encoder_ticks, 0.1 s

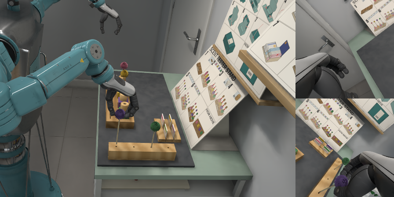R joints 120 77 -95 131 73 -77 56, 450 -302 192, 0 0 -100, 100 1 0, 28, tips 15 25 125, 21 69 125, 4 68 126. L joints 106 87 -74 131 76 -85 53, 423 372 213, -1 0 -100, -99 -17 1, 50, tips 15 -14 124, 24 -79 125, 6 -79 125. Torso joints 271. Base. Camera 376 -1062 715, 17 84 -52, 98 -12 13
3409,2925,969,3544,2884,1174,2688,28,15,25,125,21,69,125,4,68,126,3254,3042,1201,3542,2909,1082,2651,50,15,-14,124,24,-79,125,6,-79,125,271,0,0,2048

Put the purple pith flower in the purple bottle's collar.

3449,2871,969,3529,2916,1143,2712,14,15,29,124,21,68,125,4,66,125,3255,3042,1202,3541,2910,1081,2649,50,16,-14,124,24,-80,125,6,-78,125,270,0,0,2048
